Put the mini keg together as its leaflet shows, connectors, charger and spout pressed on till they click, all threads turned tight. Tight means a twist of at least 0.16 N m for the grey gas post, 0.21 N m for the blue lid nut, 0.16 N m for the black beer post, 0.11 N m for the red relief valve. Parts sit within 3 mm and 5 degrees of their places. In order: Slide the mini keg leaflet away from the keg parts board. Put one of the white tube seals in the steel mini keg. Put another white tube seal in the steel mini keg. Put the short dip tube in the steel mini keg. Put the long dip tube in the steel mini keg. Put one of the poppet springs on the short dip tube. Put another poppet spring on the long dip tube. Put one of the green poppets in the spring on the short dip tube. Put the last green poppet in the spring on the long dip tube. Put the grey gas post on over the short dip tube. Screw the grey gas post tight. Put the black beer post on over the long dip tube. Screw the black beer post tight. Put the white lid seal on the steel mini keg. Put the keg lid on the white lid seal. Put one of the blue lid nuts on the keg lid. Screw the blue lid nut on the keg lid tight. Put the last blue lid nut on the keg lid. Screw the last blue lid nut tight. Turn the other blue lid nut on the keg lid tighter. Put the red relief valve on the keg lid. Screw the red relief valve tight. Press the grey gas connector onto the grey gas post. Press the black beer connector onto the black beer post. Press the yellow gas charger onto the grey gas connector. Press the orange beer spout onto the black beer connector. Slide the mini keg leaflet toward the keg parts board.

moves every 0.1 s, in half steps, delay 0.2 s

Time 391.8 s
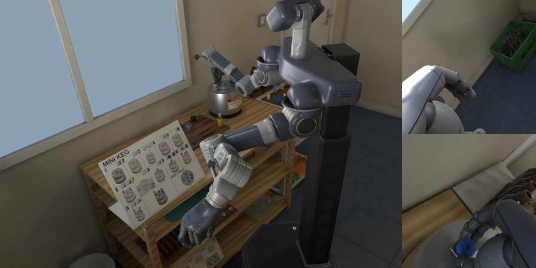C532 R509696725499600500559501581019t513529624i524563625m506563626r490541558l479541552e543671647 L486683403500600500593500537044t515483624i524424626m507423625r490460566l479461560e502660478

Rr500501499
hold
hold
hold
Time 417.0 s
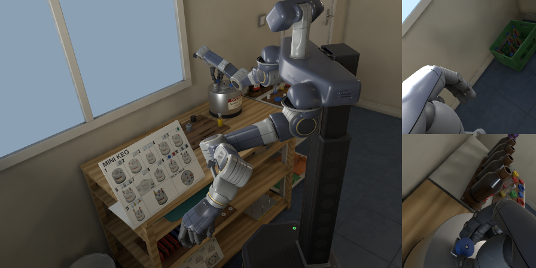C532 R509696724500600500569500572022t514528624i524565626m506565626r489543555l478542551e541668649 L486682403500600500593500538044t515483624i524424626m507423625r490460566l479460560e502660478

R501498498499410502500t500496500i499506499m500506499r500499502l500499501e570558490
R503498497499394502500m500505499r501496504l501498505
R505498498500390500500i500503499r500499505l500499504
R503498499502390501500t501499500m501501500r500499503l501498504
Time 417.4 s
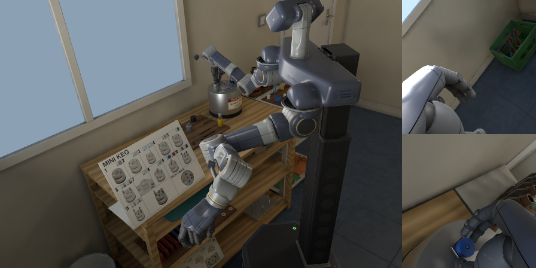C532 R508696724500600499519501598032t514524624i524571625m506570625r490542558l478540552e553678647 L486682403500600500593500538044t515483624i524424626m507423625r490460566l479461560e502660478

R503498499501390503500i500499500r500501504l501499504e549504503
R503500499499390502500r500500504l501499504
R504498500499392502500l500501503
R503498499499394502500r500500502l500500501
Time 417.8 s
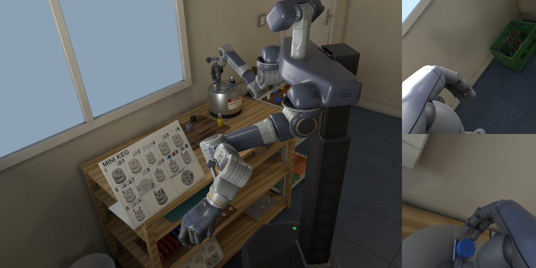C532 R509696724501600500440501580033t515523624i524571625m507571625r490541563l479539558e564679647 L486682403500600500593500538044t515483624i524424626m507423625r490460566l479461560e502660478

R503498499499400502500l500500501
R501496498500434504500r500499501
R501494498500474504500r500499501
hold
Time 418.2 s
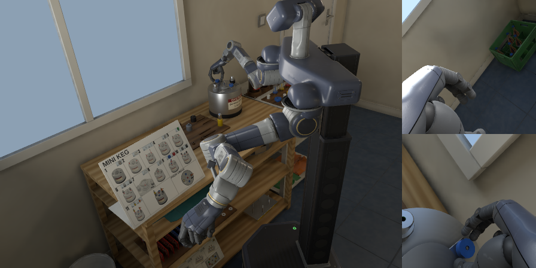C532 R508696724500600500403500523033t515523624i524571625m507571625r490541565l478539560e563667654 L486682403500600500593500537044t515483624i524424626m507423625r490460566l479461560e502660478

R503498497500500500500
Rt500501500i500499500m500498500
R503498499500502500500t500504500i500496500m500496500
R503498499500504500500m500496500
R503498499500504500500t500504500i500496500m500496500
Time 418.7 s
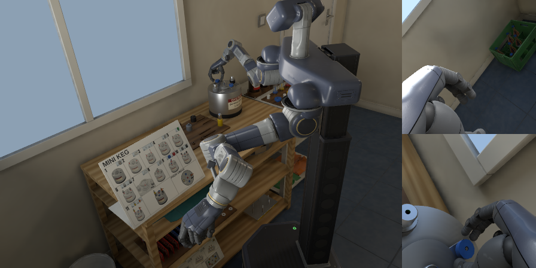C532 R509696724500600500403500523030t515524624i524569625m507570625r490540566l478539560e563667654 L486682403500600500593500538044t515483624i524424626m507423625r490460566l479461560e502660478

R503498499500504500500t500498500i500496500m500496500
R501498498500506500500m500496500
R502500496500506500500i500496500m500496500
R503498497501504498500i500496500m500496500
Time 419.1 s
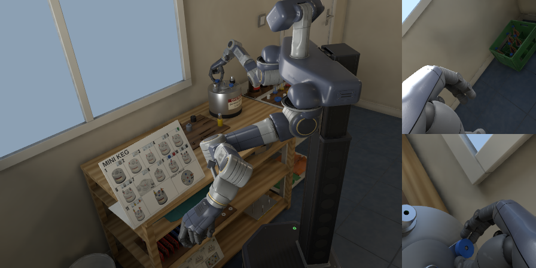C532 R509696724500600500403500525025t515525624i524565625m507565625r490540566l478539560e563668654 L486682403500600500593500538044t515483624i524424626m507423625r490460566l479461560e502660478

R503498497500508500500i500496500m500501500
R503500497500540500500t500502500i499500500m500499500
R505500498500582500500t500508499i499498499m499496499r500500499l500500499
R505498498500604500500t501515497i499495498m499492497r500500497l501500497e508554468
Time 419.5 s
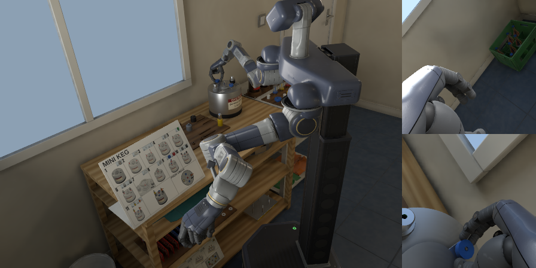C532 R508696724500600500408500540024t515524624i524562625m507564625r490540566l478539560e564672652 L486682403500600500593500538044t515483624i524424626m507423625r490460566l479461560e502660478

R503498499500608500500t501516496i499492498m499490496
R503498499500610500500t501513497r500500497l501501497
R503496497500610500500t501513496i499491497m500489496r500500497l501501497
R503496497501610498500
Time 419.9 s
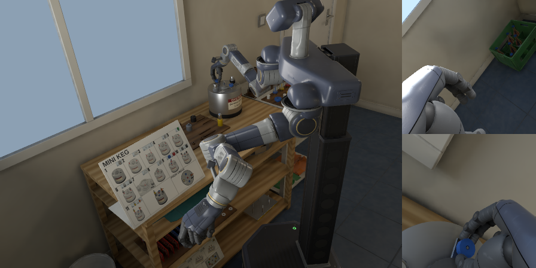C532 R508696724500600500455500589019t515529624i524562625m506564626r490540563l479539557e562681646 L486682403500600500593500538044t515483624i524424626m507423625r490460566l479461560e502660478

R503498497499610497500r500500497l500500498e434462514
R503496497498608499500l500500498
R504496495500604500500t500514496r500501497l500500498
R503496493501574498500
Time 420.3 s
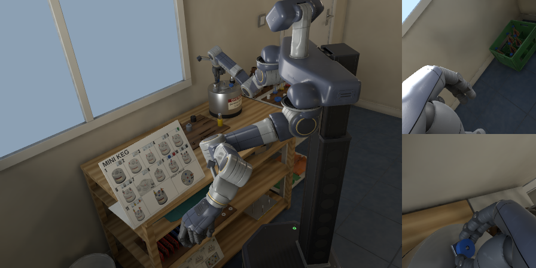C532 R509696725499600500544501590019t516528624i524561625m507563626r490540559l479540554e549674648 L486683403500600500593500537044t515483624i524424626m507423625r490460566l479461560e502660478

R502496492499532497500l500501499
hold
Rr499501499l500501499
R503496497500500500500
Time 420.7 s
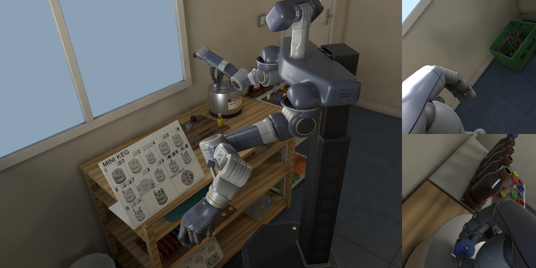C532 R509696725500600501571499570019t516528624i524561625m507563626r490541557l479540552e541667649 L486682403500600500593500537044t515483624i524424626m507423625r490460566l479461560e502660478

hold
R503496495i498493498r500502499l500501499
hold
hold
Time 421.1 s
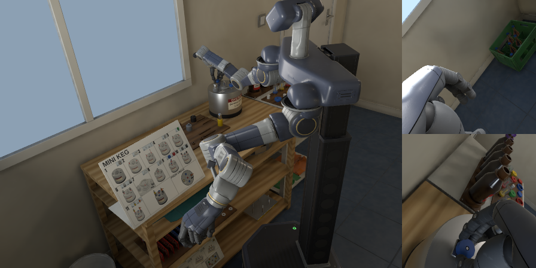C532 R509696725500600501571499570019t516528624i524561625m507563626r490542556l478541551e541667649 L486682403500600500593500538044t515483624i524424626m507423625r490460566l479461560e502660478

R503498497500500500500
hold
hold
hold
R503496495497498501500t500509498i499495499m499494498
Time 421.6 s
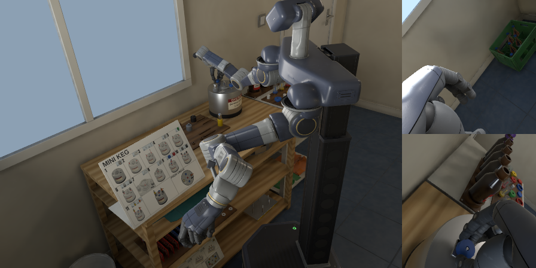C532 R509696725500600502571498570019t516528624i523561625m507563626r490543556l478542551e541667649 L486683403500600500593500538044t515483624i524424626m507423625r490460566l479461560e502660478

R502496492496494500500t500502500i500499500m500499500
R501496494497492501500t500499500i500501500m500501500
R503496495499484502500t500497500i500502500m500502500
R503498495499448502500t499496499i500503499m500503499
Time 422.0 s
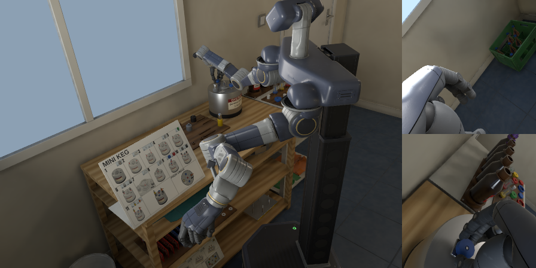C532 R509696725500600500568500574022t516527624i524563626m507565626r490543556l478542551e541668649 L486682403500600500593500537044t515483624i524424626m507423625r490460566l479461560e502660478

R502498496498412499500t499495500i500507499m500507499r500499501l500499501
R503498497500394500500t499498500i500507499m500506499r500499502
R503498499500390500500m500503500r500498506l501498505e571540489
R503500499499390502500i500502500r500499504l501499504
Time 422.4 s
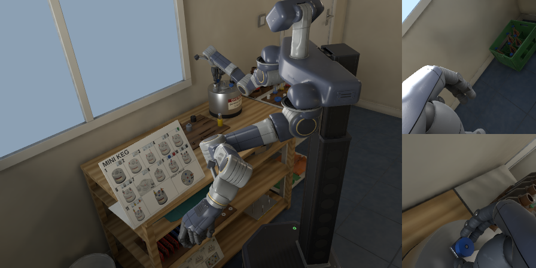C532 R509696724500600500509500600033t515523624i524570625m507572625r490542557l478541552e553678646 L486682403500600500593500538044t515483624i524424626m507423625r490460566l479461560e502660478

R501498498499390502500i500500501r500499507l501499506
R501498498501390503500t500500501r500499505
R503496499501390503500r500499503l500499503
R503496499499394502500r500500502
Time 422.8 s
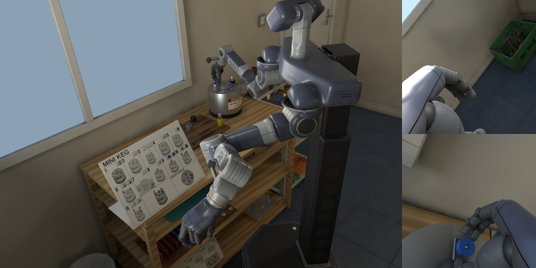C532 R509696724501600500440501580033t515523624i524571626m507571625r490541564l479539558e563680647 L486682403500600500593500538044t515483624i524424626m507423625r490460566l479460560e502660478

R503496499499400502500r500500501l500500501
R501496498500432504500
hold
R502498496500496500500
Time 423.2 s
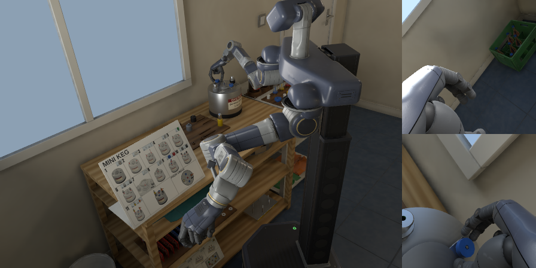C532 R509696724500600500403500523033t515523625i524571626m507571625r490540566l478539559e563668654 L486682403500600500593500538044t515483624i524424626m507423625r490460566l479461560e502660478

hold
Rt500504500i500496500m500497500
R503498499500502500500t500506500i500494500m500495500
R503498499500504500500t500506500i500494500m500495500
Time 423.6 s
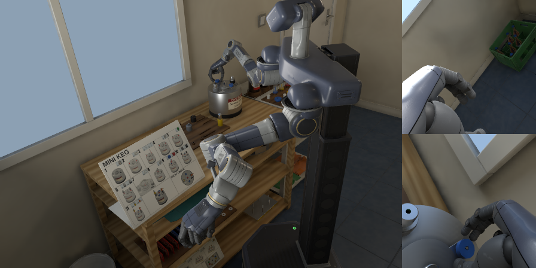C532 R509696724500600500403500522030t515525625i524569626m507570625r490540566l478539559e562667654 L486683403500600500593500538044t515483624i524424626m507423625r490460566l479461560e502660478

R503498499500504500500t500506500i500494500m500494500
R501498498500504500500t500500499i500494500m500494500
R501498498500504500500t500503499i499498499m499498499
R503500499500504500500t501511497i499496498m499497498r500500498l501500499
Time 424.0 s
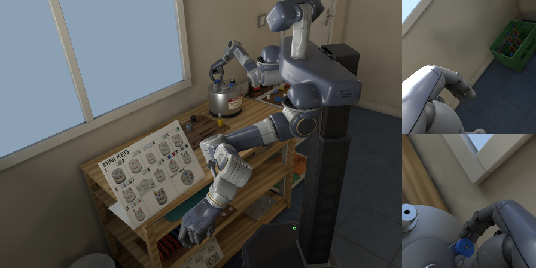C532 R509696724500600500403500525022t515527625i524564626m507565626r490540566l478539559e562668654 L486682403500600500593500538044t515483624i524424626m507423625r490460566l479461560e502660478

R503498497500506500500t502518495i499494498m499495497r500500497l501500497
R503498497500508500500t502520494i499492498m500493497
R503498499500540500500r500500497l501500497e514532484
R501498498500582500500i498491497r500500497
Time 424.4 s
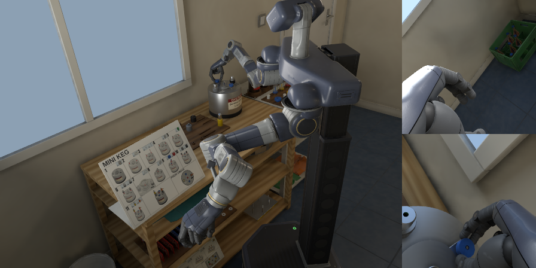C532 R509696724500600500404500529020t515530624i524564626m506565625r490540563l479539557e563669653 L486682403500600500593500538044t515483624i524424626m507423625r490460566l479460560e502660478

R501498498500604500500t502517495l500500498
R501498498500608500500m500492497r500500497l500500498
R503498499500610500500
R503498499500610500500r500501497l500501498
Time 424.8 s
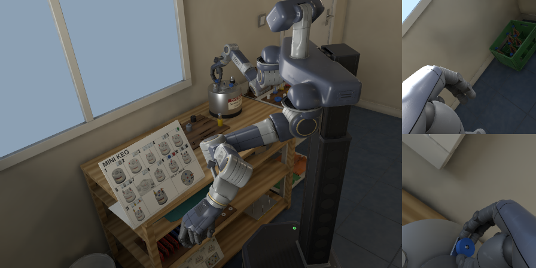C532 R509696724500600499446501584020t514530624i524563625m506565625r490540560l479539554e564680647 L486682403500600500593500538044t515483624i524424626m507423625r490460566l479460560e502660478

R503498499500610500500e447482504
R503498497501610498500
R503498497501608498500r500501498l500501499
R503496497498606499500
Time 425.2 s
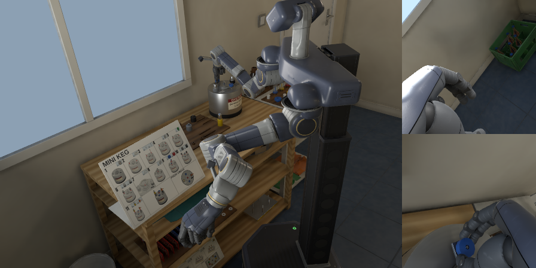C532 R509696724500600500535500594020t515530624i524564625m506565625r490541558l479540552e553678647 L486682403500600500593500538044t515483624i524424626m507423625r490460566l479461560e502660478

R503496497498574499500
R504496495501530498500r499501499l500501499
R504496495
R504496495500500500500
